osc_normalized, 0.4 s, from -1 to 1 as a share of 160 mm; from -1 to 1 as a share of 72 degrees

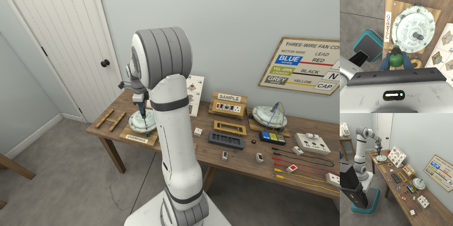R 537 -93 220, 1 0 -100, 80 -60 1, 31. Base. Head -35 43. Camera -9 103 706, 60 -42 -68, -57 -82 0

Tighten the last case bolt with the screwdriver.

[0.000, -0.008, -0.001, 0.007, -0.001, -0.719, 0.61, 0.000, 0.000, 0.000, 0.000, 0.000]
